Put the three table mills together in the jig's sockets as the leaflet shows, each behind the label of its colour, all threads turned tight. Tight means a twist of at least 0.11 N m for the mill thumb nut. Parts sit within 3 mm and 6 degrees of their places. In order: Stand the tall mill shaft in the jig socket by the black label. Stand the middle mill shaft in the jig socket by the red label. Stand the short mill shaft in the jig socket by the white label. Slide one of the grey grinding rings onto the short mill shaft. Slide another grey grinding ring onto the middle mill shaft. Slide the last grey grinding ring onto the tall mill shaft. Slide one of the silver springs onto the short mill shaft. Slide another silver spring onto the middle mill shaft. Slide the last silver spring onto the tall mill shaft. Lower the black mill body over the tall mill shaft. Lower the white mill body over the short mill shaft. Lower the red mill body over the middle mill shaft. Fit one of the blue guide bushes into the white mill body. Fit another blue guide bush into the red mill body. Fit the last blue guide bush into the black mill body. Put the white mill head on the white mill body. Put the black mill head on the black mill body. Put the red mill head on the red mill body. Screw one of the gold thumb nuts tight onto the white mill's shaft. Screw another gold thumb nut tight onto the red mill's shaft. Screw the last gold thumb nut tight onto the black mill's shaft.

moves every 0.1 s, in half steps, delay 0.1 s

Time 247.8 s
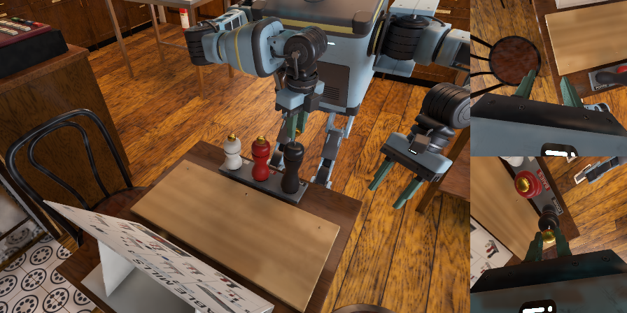C542 R532615396500600500577500563024e475573446 L573624350459587474447500585050e668579390

hold
hold
hold
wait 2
R500510500
R498522501
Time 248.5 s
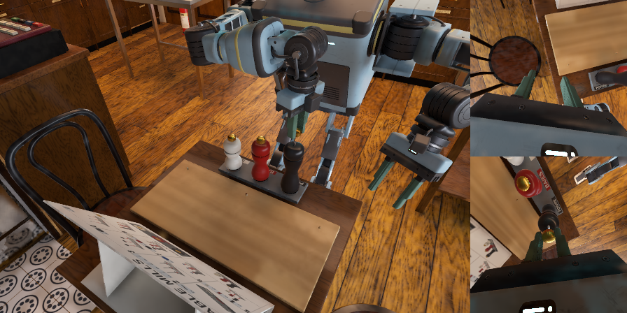C542 R532615396500600500577500564024e475573446 L573624350459587474447500585050e668579390

R498528501
R500526500
R500522500499500498500
R500518500
R500510500
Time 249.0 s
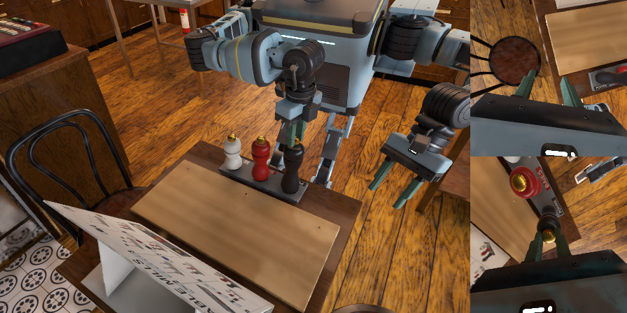C542 R532622396500600500577500564024e474577446 L573624350459587474447500585050e668579390

hold
hold
R500502500500546500500e498496501
R500502500500592500500
R500502500500608500500
R500502500502608499500e500500500
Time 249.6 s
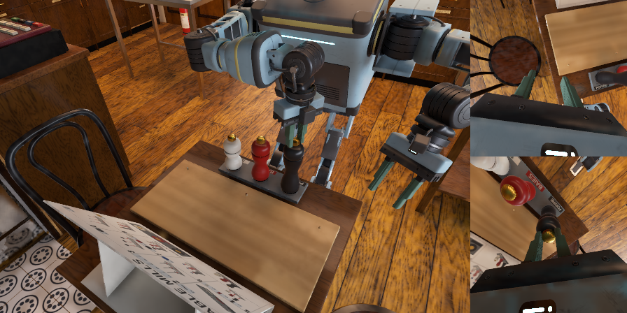C542 R532622396500600500597500525024e474578446 L573624350459587474447500585050e668579390

R500502500502610499500
R500502500500610500500
R500502500500610500500
R500502500502608499500e500496500
R500502500502608499500
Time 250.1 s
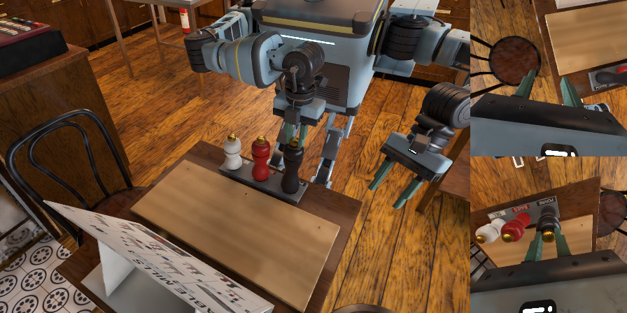C542 R532622396500600499577499437024e474578446 L573624350459587474447500585050e668579390

R500502500500610500500
R500502500500610500500
R500502500502610499500e500500500
R500502500502608499500
R500502500502608499500
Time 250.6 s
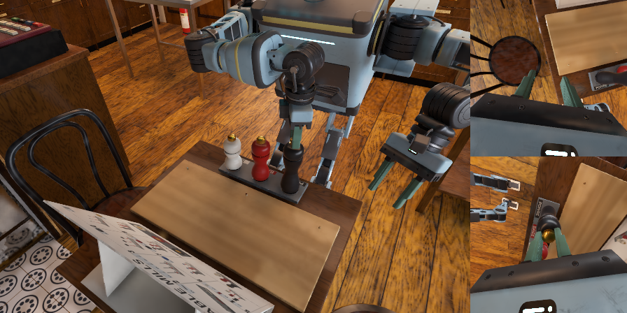C542 R532622396500600500485500401024e474578446 L573624350459587474447500585050e668579390

R500502500500610500500
R500502500500610500500e500498500
R500502500502610499500
R499502498502610499500
R500502500500608500500e500500500
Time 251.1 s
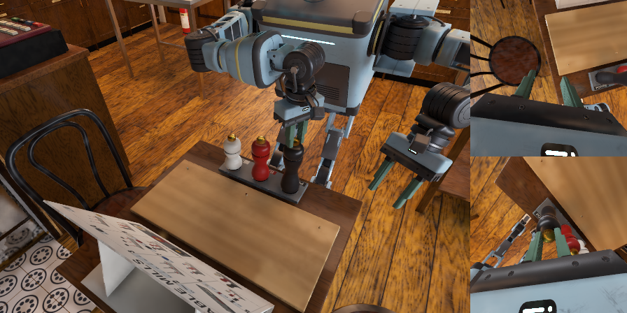C542 R532622396500600500404500473024e475578446 L573624350459587474447500585050e668579390

R500502500500608500500
R500502500500610500500
R500502500500610500500e498500501
R500502500500610500500
R500502500500608500500
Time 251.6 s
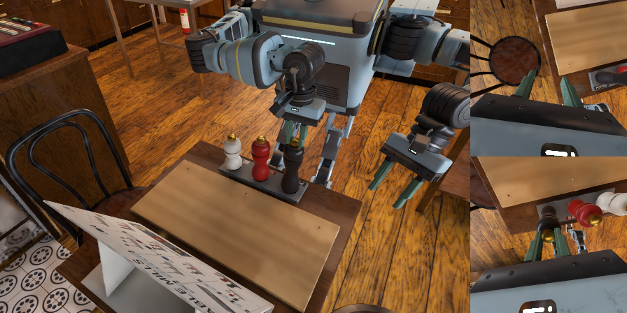C542 R532622396500600500421500561024e475578446 L573624350459587474447500585050e668579390

R500502500500608500500e498502501
R500502500500610500500
R498502501500610500500
R500502500500602500500e498500501
R500502500500562500500
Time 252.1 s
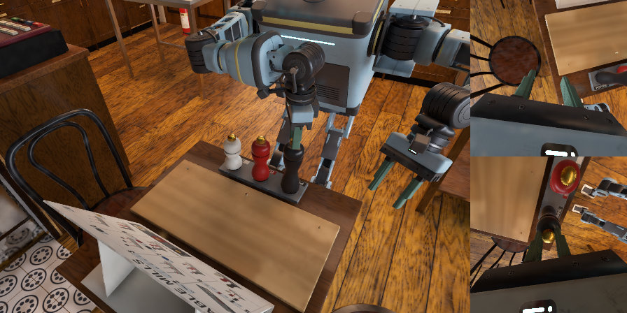C542 R532623396500600500512500599024e475579446 L573624350459587474447500585050e668579390

R500502500500522500500
hold
hold
R500502500500498500510
R500502500500498500507
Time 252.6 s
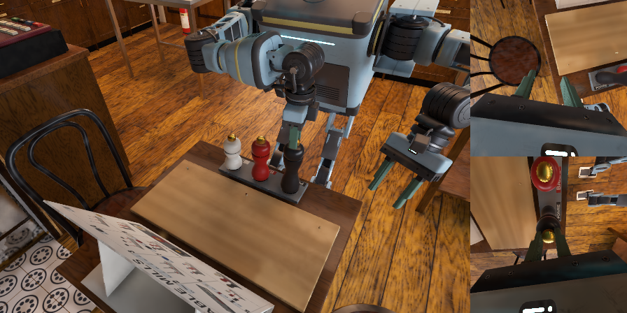C542 R532623396500600500539500592024e474578446 L573624350459587474447500585050e668579390

hold
hold
R500500500500492500500
R500500500500454500500
R500500500500412500500
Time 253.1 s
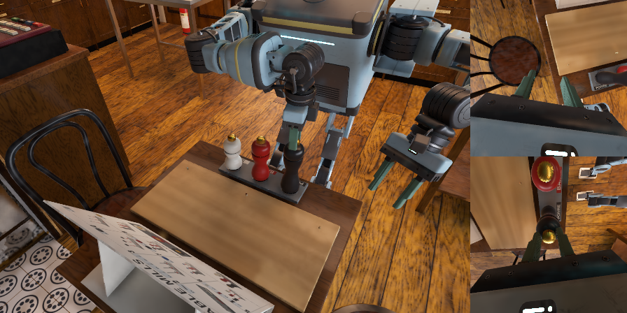C542 R532623396500600500537500593031e474579446 L573624350459587474447500585050e668579390

R500500500498394501500e498496501
R500498500498392501500
R500498500500390500500
R500500500500390500500
R500500500500390500500e500496500
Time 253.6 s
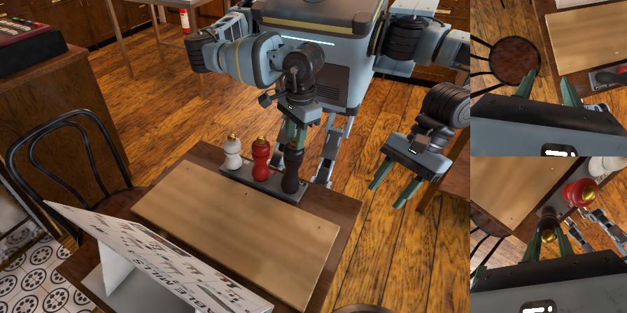C542 R532623396500600500446500584031e474579446 L573624350459587474447500585050e668579390

R500500500500390500500
R499500498500390500500
R500502500500390500500e500498500
R500500500500392500500
R500498500500390500500
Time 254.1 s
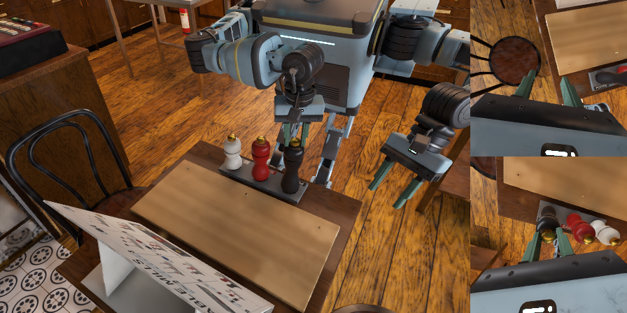C542 R532623396501600500400501496031e474578446 L573624350459587474447500585050e668579390

R500500500500390500500
R500500500498390501500e500496500
R500500500498390501500
R500500500500390500500
R500500500500390500500e500498500
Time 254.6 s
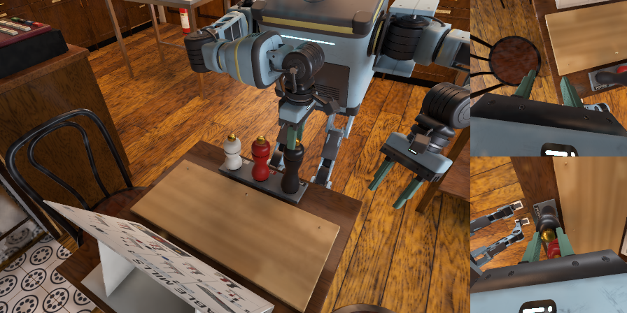C542 R532623396500600500453500412031e474578446 L573624350459587474447500585050e668579390

R500500500498390501500
R500500500498390501500
R500500500500390500500
R500500500500390500500e500494500
R500500500500392500500
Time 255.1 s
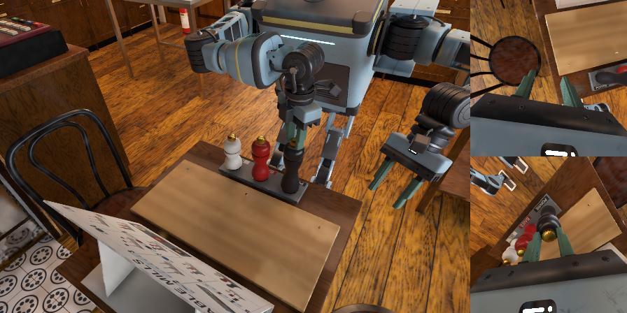C542 R532623396500600500553500415031e474579446 L573624350459587474447500585050e668579390

R500500500500390500500
R500500500500390500500
R500500500498390501500e498496501
R500500500498390501500
R500500500500390500500
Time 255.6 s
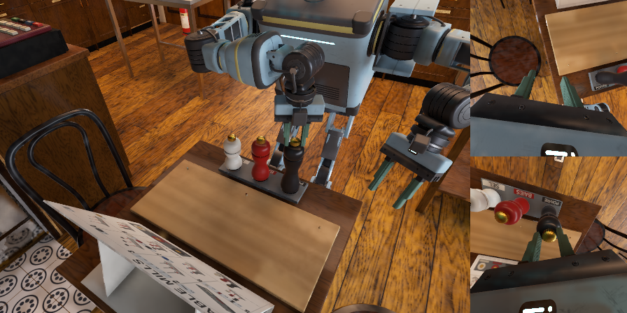C542 R532623396500600500600500503031e474578446 L573624350459587474447500585050e668579390

R502500499500398500500
R500500500500436500500
hold
R500500500
R500500500500500500478
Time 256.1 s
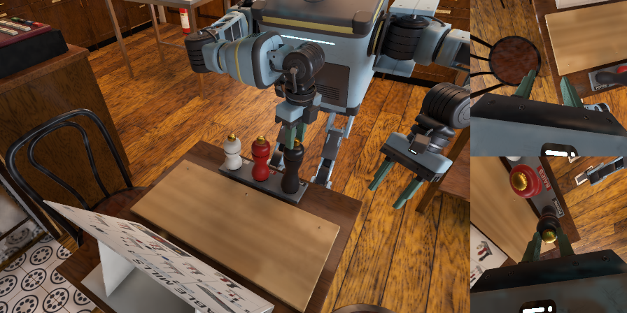C542 R532623396500600500575500566031e475578446 L573624350459587474447500585050e668579390

hold
hold
hold
R500500500500508500500
R500500500500546500500e498494501
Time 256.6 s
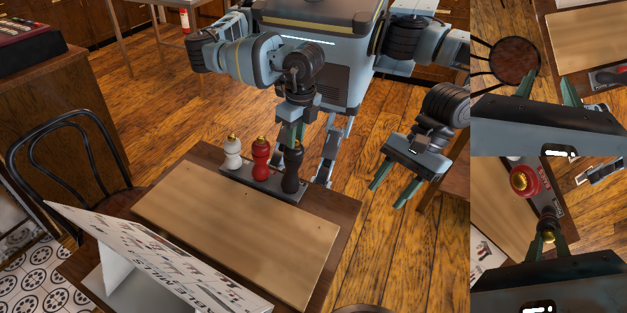C542 R532623396500600500575500566023e475578446 L573624350459587474447500585050e668579390

R500500500500588500500
R500500500500606500500
R500500500500610500500e500498500
R500500500500610500500
R500500500500610500500
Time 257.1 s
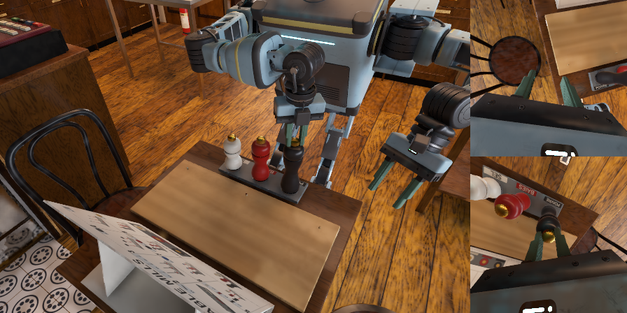C542 R532623396500600500600500497023e475578446 L573624350459587474447500585050e668579390

R500500500500610500500e500498500
R499500498500610500500
R499500498500610500500
R500500500500610500500e498500501 L500500500
R500500500500610500500
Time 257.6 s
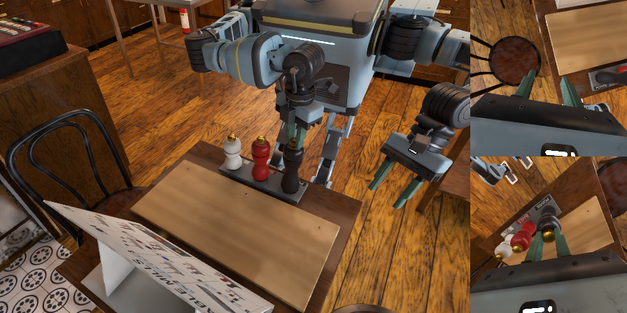C542 R532623396500600500548500412023e475578446 L573624350459587474447500585050e668579390

R500500500500610500500
R500500500500610500500e500500500
R500500500500610500500
R500500500500610500500
R500500500500610500500e498496501
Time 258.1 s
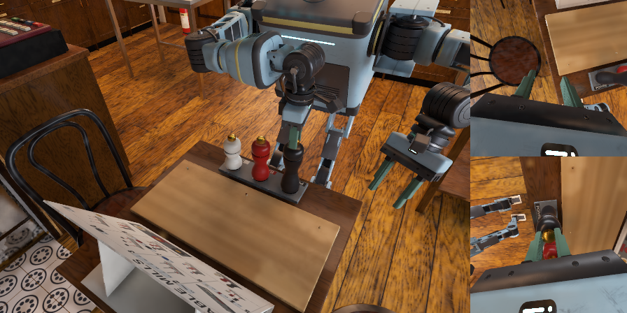C542 R532623396500600500448500415023e475578446 L573624350459587474447500585050e668579390

R500500500500610500500
R500500500500610500500
R500500500500610500500
R500500500500610500500e498498501
R500500500500610500500
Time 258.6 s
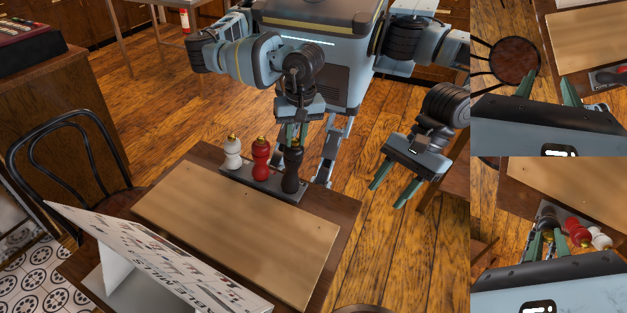C542 R532623396500600500400500502023e475579446 L573624350459587474447500585050e668579390

R500500500500610500500
R500500500500610500500e500498500
R500500500500610500500
R498500501500610500500
R500500500500610500500
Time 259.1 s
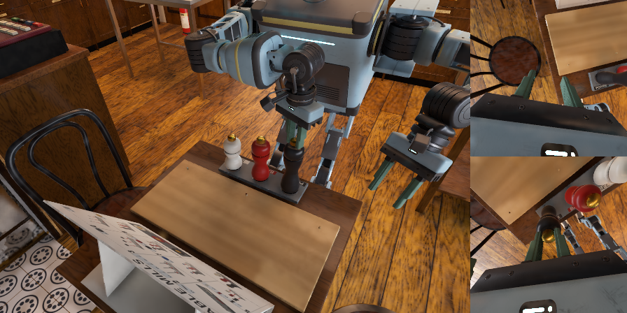C542 R532623396500600500451500587023e474578446 L573624350459587474447500585050e668579390

R500500500500610500500e500496500
R500500500500602500500
R500500500500564500500
hold
hold
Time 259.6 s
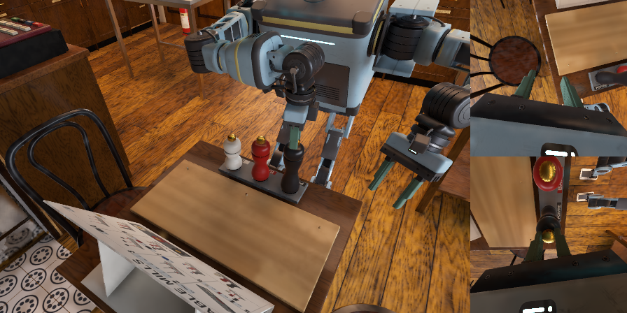C542 R532623396500600500538500593023e474579446 L573624350459587474447500585050e668579390

hold
R500500500500500500510
R500500500500500500508
hold
hold
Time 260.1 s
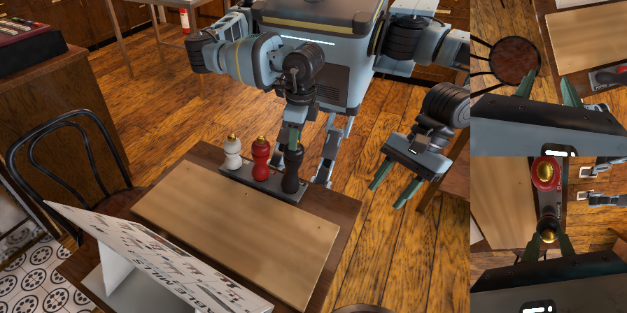C542 R532623396500600500539500592031e474579446 L573624350459587474447500585050e668579390

R500500500500476500500
R500500500500430500500
R500500500500400500500
R500500500500392500500e500494500
R500500500500390500500
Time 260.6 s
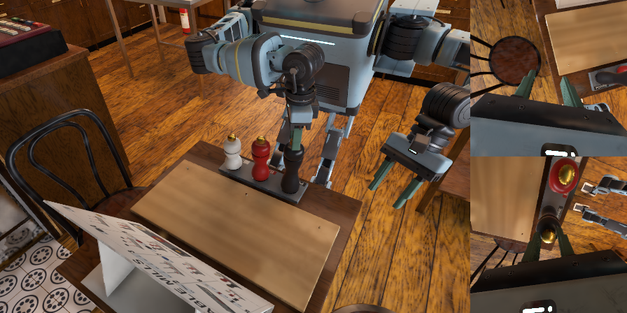C542 R532623396500600500495500600031e475579446 L573624350459587474447500585050e668579390

R500500500500390500500
R500500500500390500500
R500500500498390501500e498494501
R500500500500390500500
R500500500500390500500
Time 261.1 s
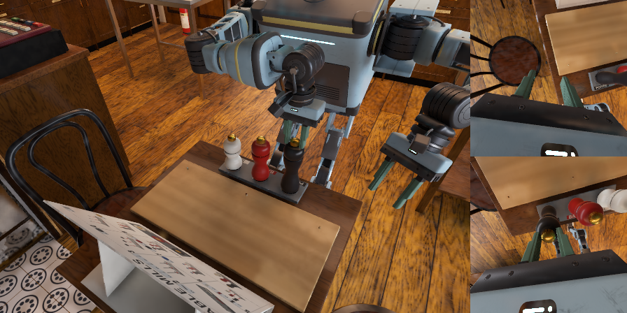C542 R532623396500600500411500546031e474578446 L573624350459587474447500585050e668579390

R500500500500390500500
R500500500498390501500e498496501
R500500500500390500500
R500500500500390500500
R500500500500392500500
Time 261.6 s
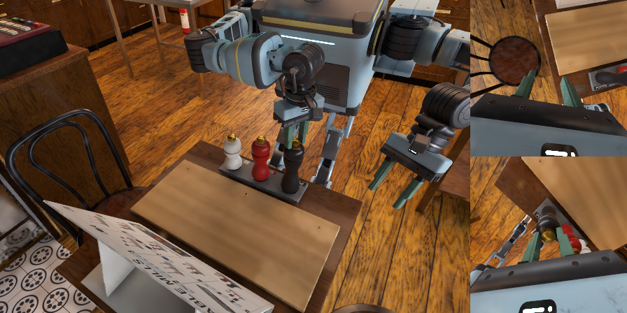C542 R532623396500600500415500447031e474578446 L573624350459587474447500585050e668579390

R500500500498390501500e500494500
R500500500498390501500
R500500500500390500500
R500500500500390500500
R500500500500390500500e500496500
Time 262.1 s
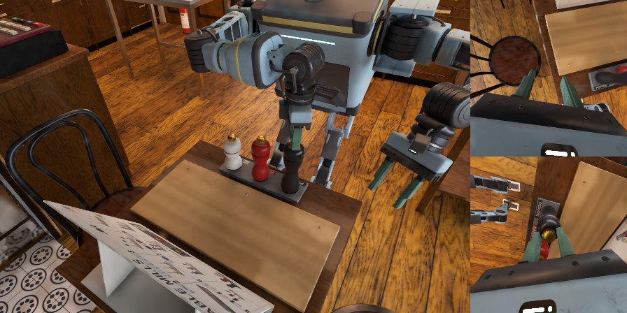C542 R532623396500600500503500400031e474578446 L573624350459587474447500585050e668579390

R500500500500392500500
R499500498498390501500
R500500500498390501500
R500500500500390500500e498496501
R500500500500390500500
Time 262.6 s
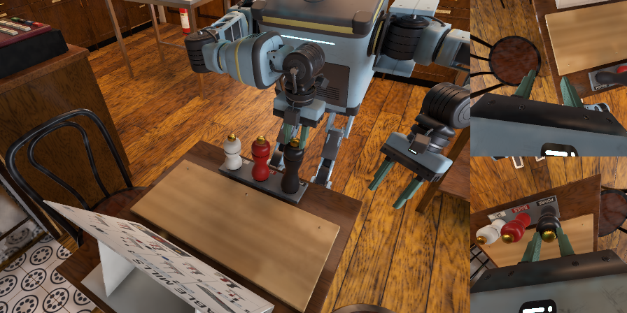C542 R532623396500600500588500452031e475578446 L573624350459587474447500585050e668579390

R500500500500390500500
R500500500500390500500
R500500500500390500500e500496500
R500500500500416500500
R500500500500460500500
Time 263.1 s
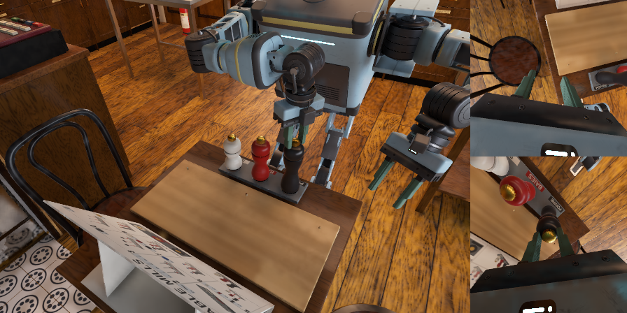C542 R532623396500600500585500552031e475578446 L573624350459587474447500585050e668579390

R500500500
hold
R500500500500500500477
hold
hold
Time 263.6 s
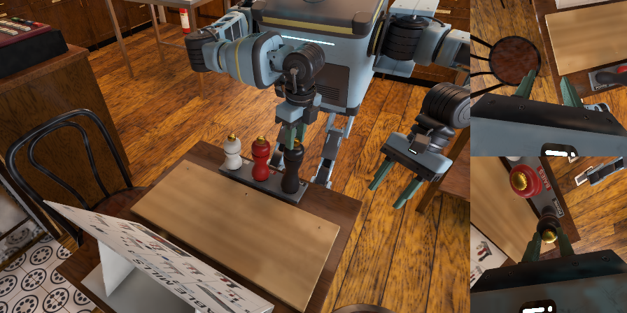C542 R532623396500600500575500567027e475578446 L573624350459587474447500585050e668579390

hold
R500500500500526500500
R500500500500570500500
R500500500500600500500e500500500
R500500500500608500500
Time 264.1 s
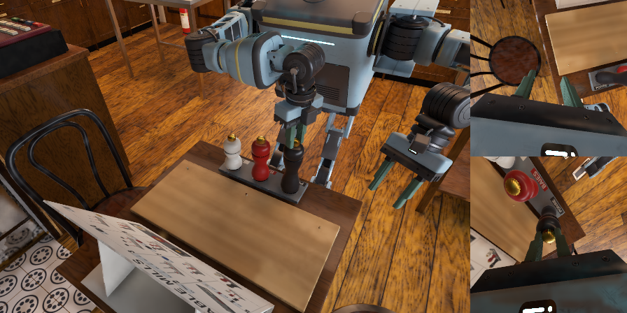C542 R532623396500600500589500546024e475578446 L573624350459587474447500585050e668579390

R500500500500610500500e498496501
R500500500500610500500
R500500500500610500500
R500500500500610500500
R500500500500610500500e500496500
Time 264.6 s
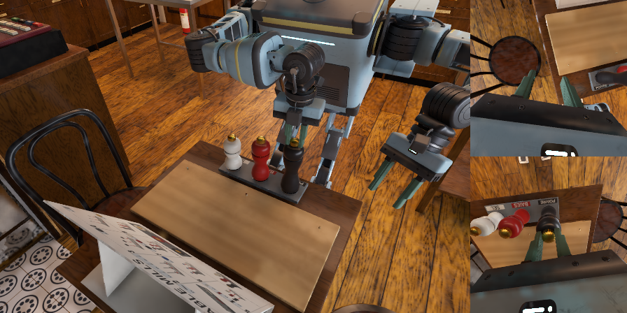C542 R532623396500600500585500447024e475578446 L573624350459587474447500585050e668579390

R500500500500610500500
R500500500500610500500
R500500500500610500500
R499500498500610500500e500496500
R499500498500610500500
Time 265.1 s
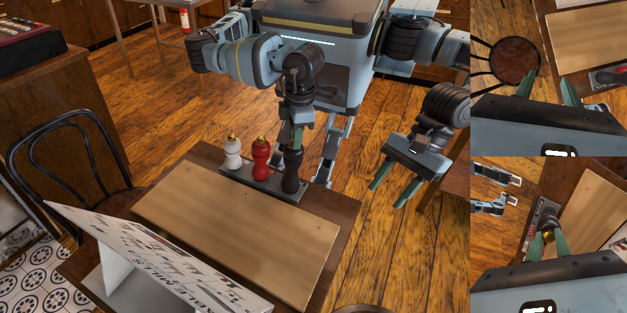C542 R532623396500600500497500400024e475579446 L573624350459587474447500585050e668579390

R500500500500610500500
R500500500500610500500
R500500500500608500500e500496500
R500500500500610500500
R498500501500610500500
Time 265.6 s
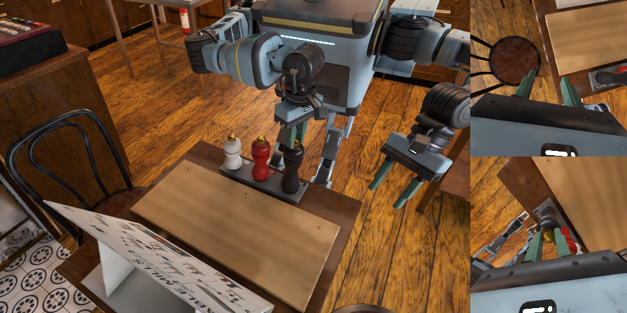C542 R532623396500600500413500452024e475578446 L573624350459587474447500585050e668579390

R498500501500610500500
R500500500500610500500e500496500
R500500500502610499500
R500500500502610499500
R500500500500610500500e500496500
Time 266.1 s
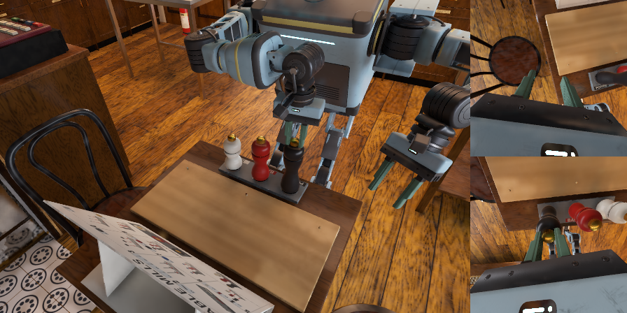C542 R532623396501600500414501551024e474578446 L573624350459587474447500585050e668579390

R500500500500608500500
R500500500500610500500
R500500500502610499500
R500500500502610499500e500500500
R500500500500584500500
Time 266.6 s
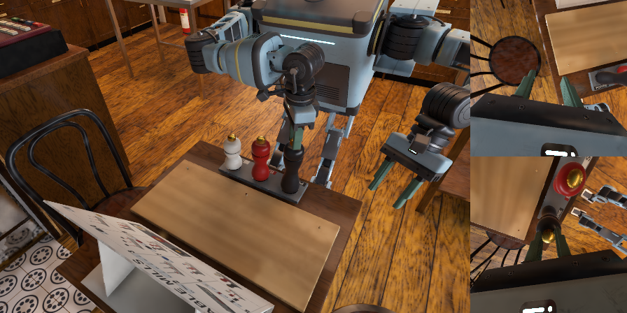C542 R532623396500600500501500600024e475579446 L573624350459587474447500585050e668579390

R500500500500540500500
hold
hold
R500500500500500500510
R500500500500500500507
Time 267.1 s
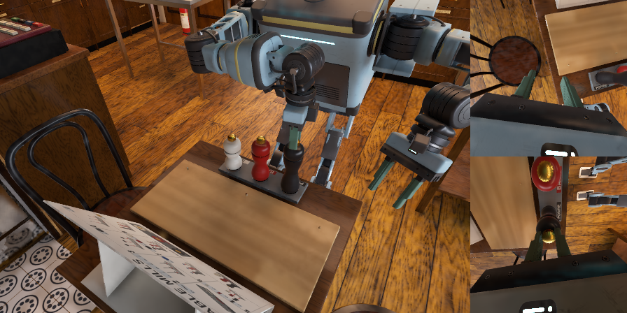C542 R532623396500600500539500592024e475579446 L573624350459587474447500585050e668579390

hold
hold
R500500500500492500500
R500500500500454500500
R500500500500412500500
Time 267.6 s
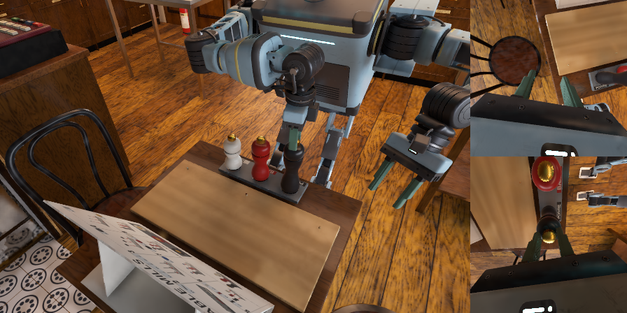C542 R532623396500600500537500593031e475579446 L573624350459587474447500585050e668579390

R500500500500394500500e498496501
R501500502500390500500
R500500500498390501500
R500500500500390500500
R500500500500392500500e500496500
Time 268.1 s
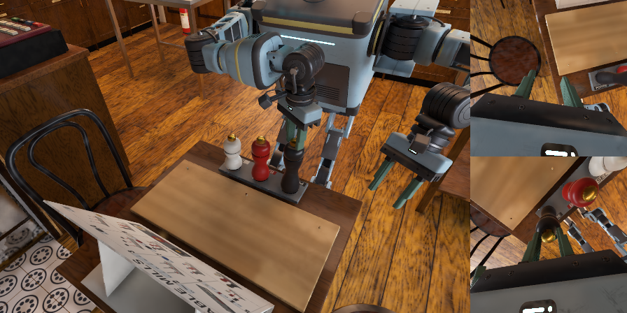C542 R532623396500600500446500584031e475579446 L573624350459587474447500585050e668579390

R500500500500390500500
R500500500500390500500
R500500500500390500500e500498500
R500500500500390500500
R500500500498390501500
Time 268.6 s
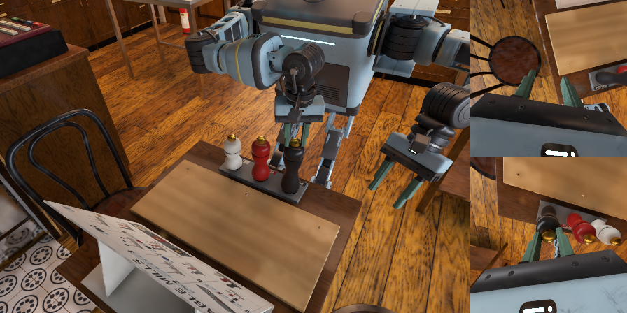C542 R532623396500600500400500496031e475579446 L573624350459587474447500585050e668579390

R500500500500390500500e500496500
R500500500500390500500
R500500500500390500500
R500500500500390500500
R500500500500392500500e500496500
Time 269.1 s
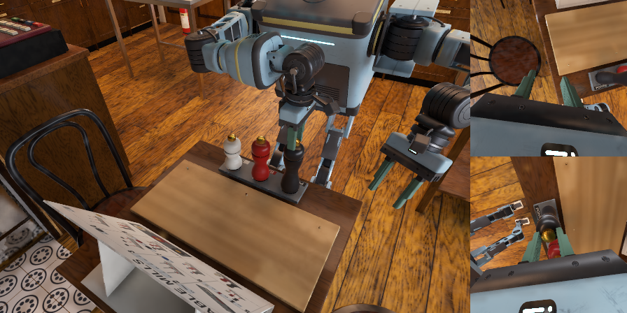C542 R532623396500600500453500412031e474578446 L573624350459587474447500585050e668579390

R500500500498390501500
R500498500498390501500
R500500500500390500500
R500500500500390500500e500496500
R500500500500390500500
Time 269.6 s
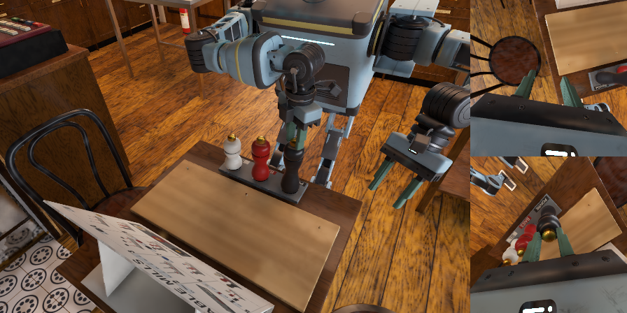C542 R532623396500600500552500415031e475579446 L573624350459587474447500585050e668579390

R500500500500390500500
R500502500500390500500e500498500
R500500500500390500500
R500498500500392500500
R500500500499390498500
